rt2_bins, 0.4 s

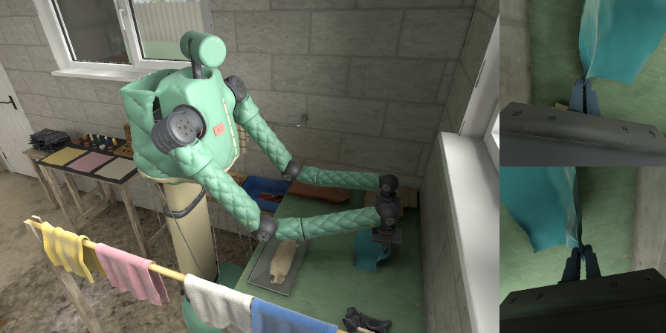R 896 -5 922, 16 0 -99, 99 0 16, 10. L 896 228 920, 15 0 -99, -99 0 -15, 3. Base. Camera 758 -1065 1974, -35 77 -53, 92 38 -6

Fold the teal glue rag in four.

0 112 128 132 128 130 128 237 112 128 133 129 129 128 245 128 128 128
